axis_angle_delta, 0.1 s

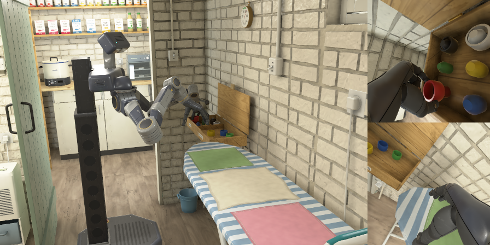R 423 -265 177, 0 0 -100, 100 0 0, 96, tips 15 -12 123, 21 106 124, 4 106 125, -13 107 122, -28 104 102. L 575 293 59, -24 24 -94, -71 -70 0, 26, tips 15 -19 124, 15 -75 125, 7 -45 63, -11 -42 56, -22 -42 51. Base. Camera -20 -1925 651, 22 94 -26, 97 -23 -3

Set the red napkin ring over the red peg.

right position: 0.0 0.0 0.0
left position: 0.0 0.0 -0.6; gripper: 1.1; thumb: 0.0 -1.1 -0.2; index: 0.1 1.2 -0.2; ring: 0.0 0.0 0.0; little: 0.0 0.0 0.0
base: 0.0 0.0 0.0
